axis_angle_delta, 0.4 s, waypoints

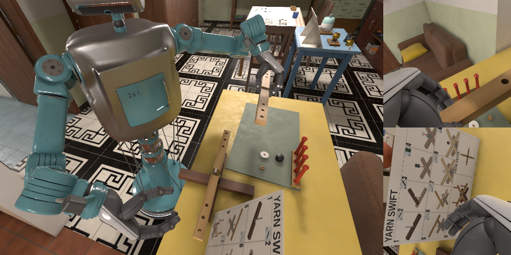R 586 -156 288, 20 97 -13, 47 -21 -86, 51, tips 15 14 124, 21 80 125, 4 80 125. L 445 337 299, 14 -37 -92, -83 -55 10, 24, tips 15 -27 124, 21 -66 125, 4 -67 125. Base. Camera 759 -207 678, -60 41 -69, 59 81 -4

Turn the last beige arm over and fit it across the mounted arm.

right position: 0.0 -0.1 0.0; gripper: 5.1; thumb: 0.0 0.1 0.0; index: 0.0 0.0 0.0; middle: 0.0 0.0 0.0
left position: 3.7 -1.6 9.8; rotation: -0.97 0.18 0.13 5.4; gripper: 0.9; thumb: 0.3 -2.8 -1.0; index: 0.0 2.0 -0.7; middle: 0.0 1.1 -0.5
base: 0.0 0.0 0.0
